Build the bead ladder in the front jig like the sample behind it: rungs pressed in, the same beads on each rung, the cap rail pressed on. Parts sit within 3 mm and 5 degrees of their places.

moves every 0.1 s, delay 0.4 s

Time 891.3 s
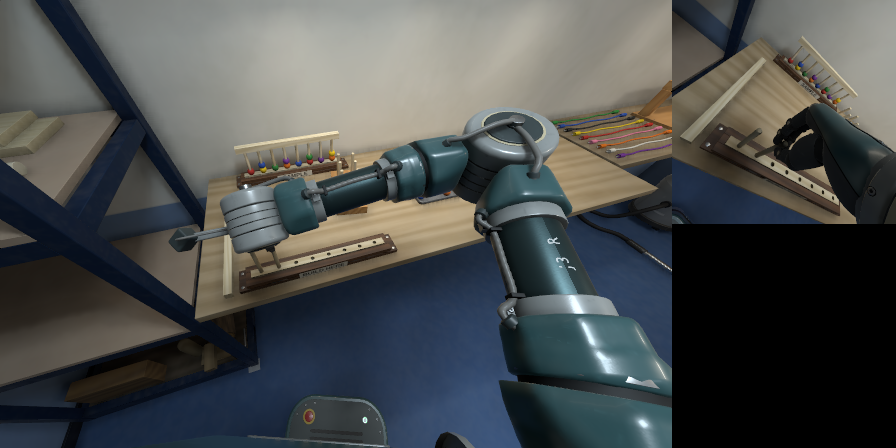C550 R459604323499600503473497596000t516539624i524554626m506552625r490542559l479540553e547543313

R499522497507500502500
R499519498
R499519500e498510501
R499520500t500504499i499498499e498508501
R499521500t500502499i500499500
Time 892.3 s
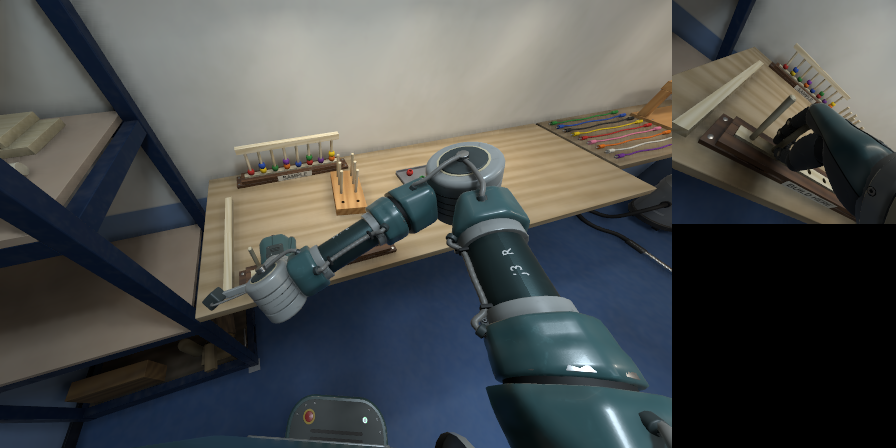C550 R459622323492596526475473593000t515537624i524554626m506549623r490542559l479540553e542556316

Rt500496500i500506499m501513502r500500502
Ri499505500m501513503l500499502
Rt500500501m501508502r500500502
Ri499501500m500505501r500500502l500500502
Rt500501500l500500502
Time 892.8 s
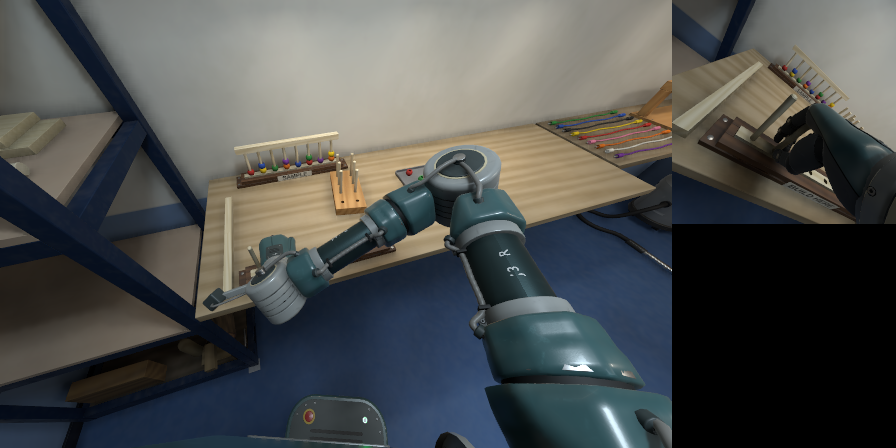C550 R459623324492596527475472593006t515534624i524558626m505552623r490542559l479540553e541556316

Ri500499500m500500501r500500502
R502514500m500498500r500500502l500500502
R502504500i500498500m500497500
R502490500i500498500m500497499r500499501l500500502
R501474499m500497499r500499501e505480499
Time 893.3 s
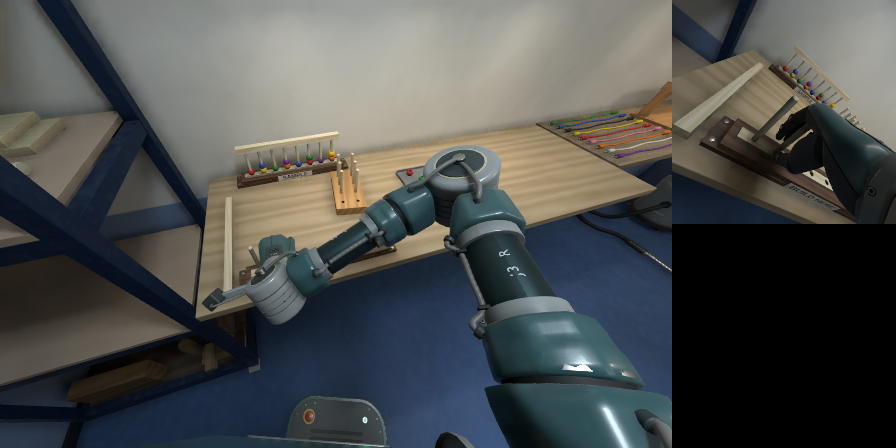C550 R458623324492596527475472592017t515533625i523563625m506566626r490542563l478540557e541556316

R500460499498500499500i500499500e506470498
R499455498494500498500m500498500r500499501l501499501e509469497
R499458501489500497500e512473496
R499463504485500495500e509476495
R503470512485500495500e513482495
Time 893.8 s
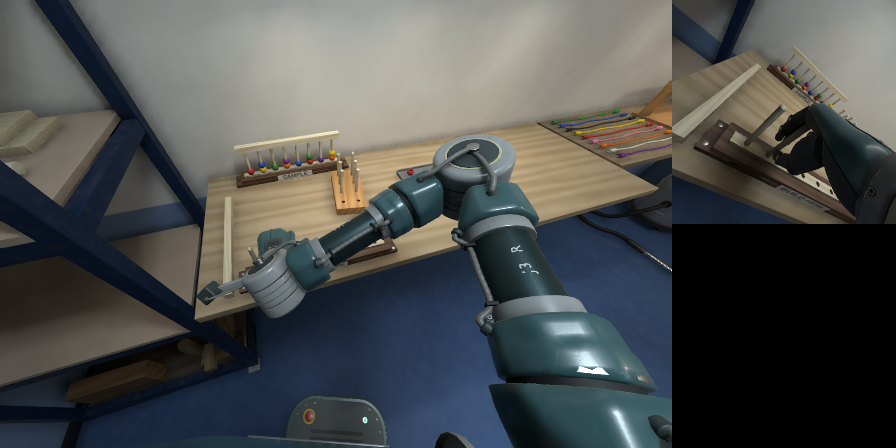C550 R460615322493597525474474593014t515533624i523561625m506562625r490541565l478540559e543552314

R511480525489500497500e521492495
R521491537494500499500e528501495
R526499544e528507495
R528503546e527507494
R527504547
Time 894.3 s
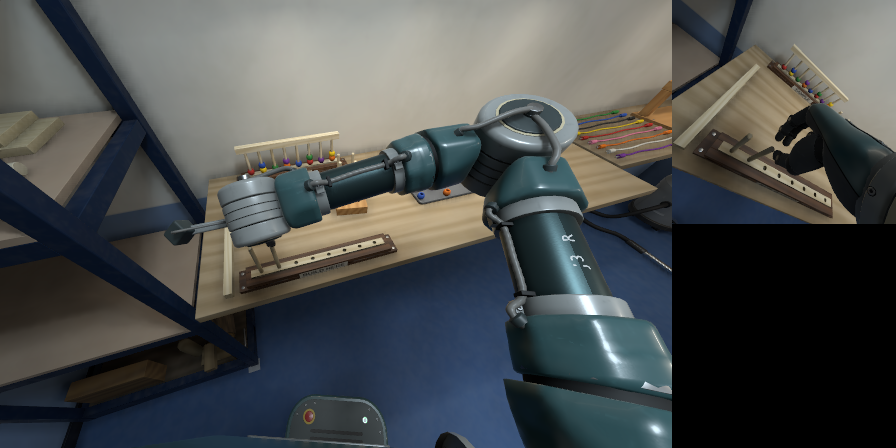C550 R461596326499600503473496596013t515533624i523561625m506561625r490540566l479539560e549539312

R526503546
R526503546
R526503546
R526503546500500500500e508507498
R526503547e504504499
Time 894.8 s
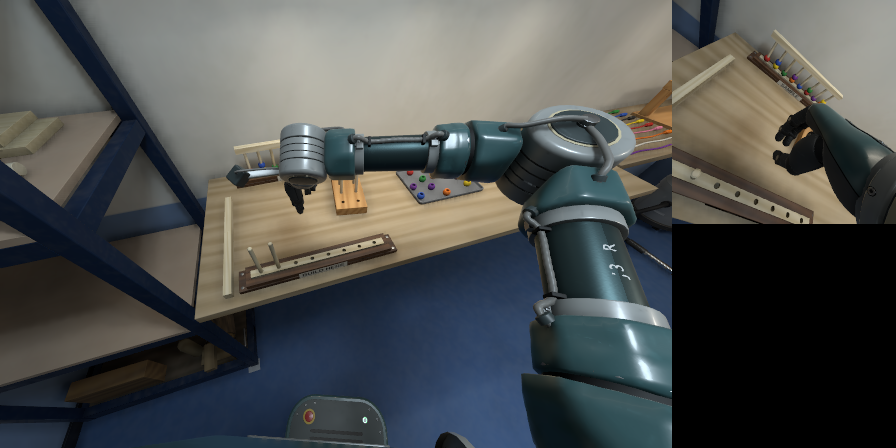C550 R475596349499600500473500596013t515533624i523561625m506561625r490540566l479539560e562540309

R526503547
R526503545
R524502542
R520502536
R514501526
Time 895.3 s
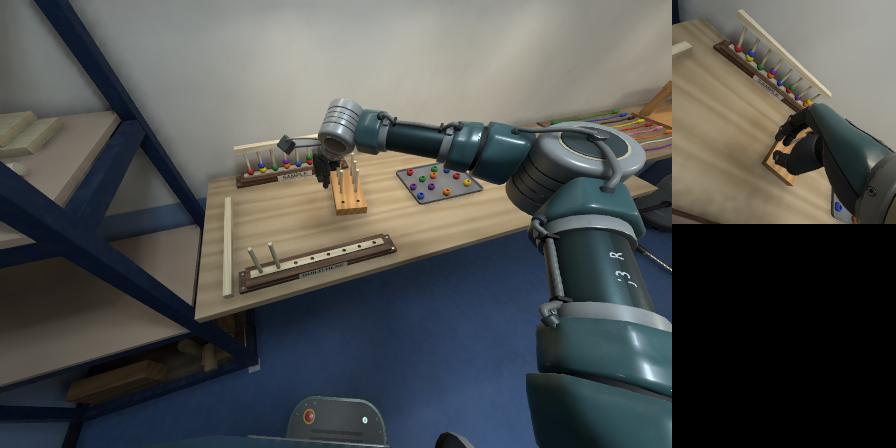C550 R490598374499600500473500596013t515533624i523561625m506561625r490540566l479539560e568544308

R508501515
hold
R500499500
hold
hold
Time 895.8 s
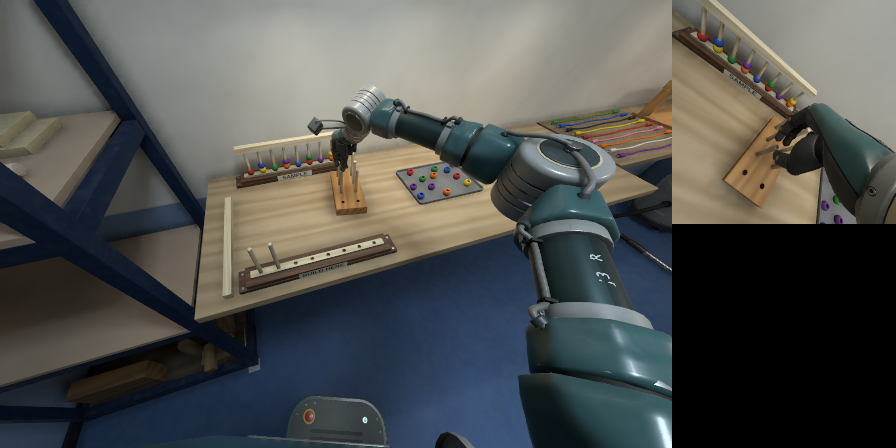C550 R501600393499600500473500596013t515533624i523561625m506561625r490540566l479539560e565549309

R498507498
R498515497
R499519498e500507500
R500516499t500502500i500497500m500497500
R499509499t500504500i500495500m500495500
R499504498t500504500i500495500m500494500
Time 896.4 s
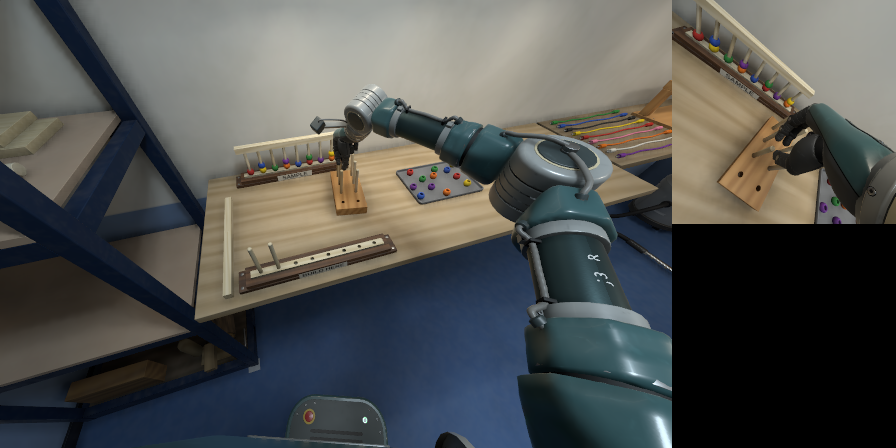C550 R502600394499600500473500596013t515533624i523561625m506561625r490540566l479539560e565550309

R499501498t500504500i500495500m500494500
Rt500504500i500495500m500494500
R499500499t500501499i500499499m500499499
Rt500506498i499498499m500498498r500500498l500501498
R498499499r500500497l501500497
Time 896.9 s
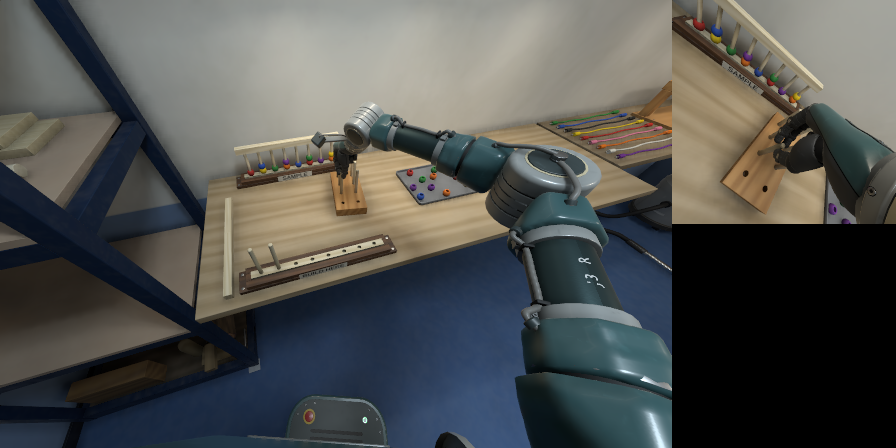C550 R502608394499600500473500596005t515536624i523556626m506556626r490540566l479539560e565553309

R499494499i499497499m500497499r500500497l501500497
R499487498r500500497l500500497
R499477498r500500497
R497472495r500501498l500501498
R492480480
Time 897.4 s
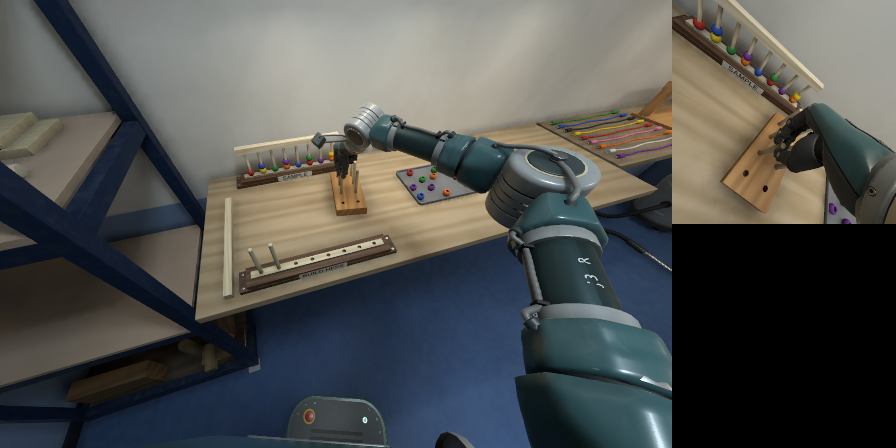C550 R502608394499600500473500596002t515537624i523555626m507554625r490540564l479539558e565553309

R485494463e512490494
R481500451r499501499l500501499
R479501447
R478501446
R478501447499500499500e503494498
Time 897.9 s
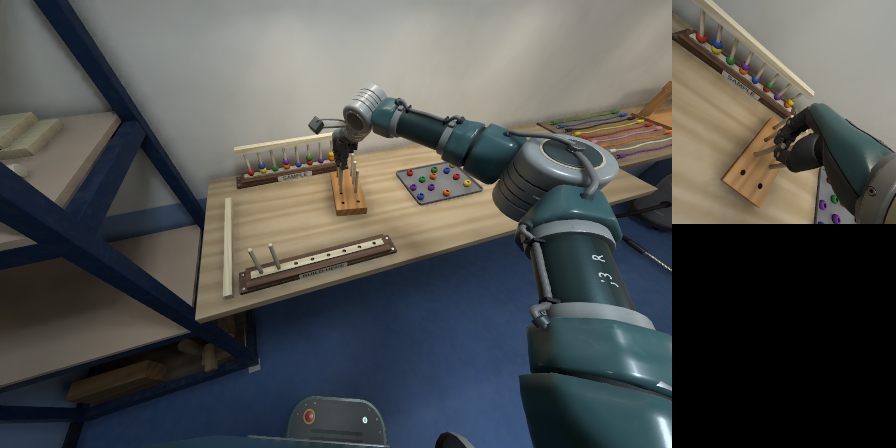C550 R501598390499600500473499596002t515537624i523554625m507554626r490541560l479540555e567548308

R478501447e498493500
R478501446e496494501
R478501446e494495502
R478501447500500500500e489495504
R479501449e486496505
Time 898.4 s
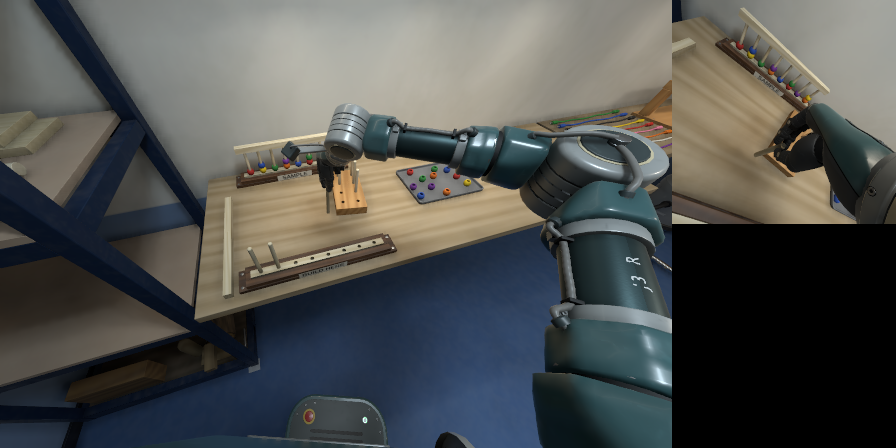C550 R490598364500600501473499596002t515537624i523554625m507554626r490541559l478541554e572544306

R481500454e484495505
R485500464e485498505
R489500475e489499504
R494501487
hold
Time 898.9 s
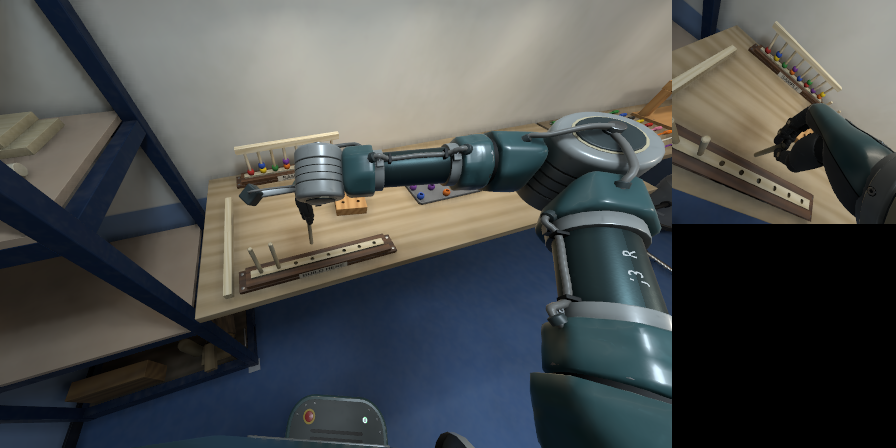C550 R479598337500600501473499596002t515537624i523554625m507554626r490541559l478541554e567541307

hold
hold
R491503499
R484506498
R486507498
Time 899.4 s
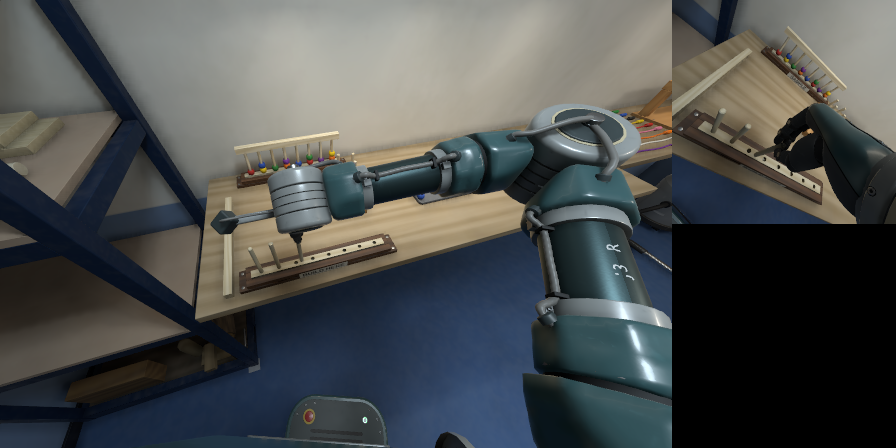C550 R474598326500600500473500596002t515537624i523554625m507554626r490541559l478541554e563540309

R494506499
R499506499
R500507499
R500506499t501506498
R499504499
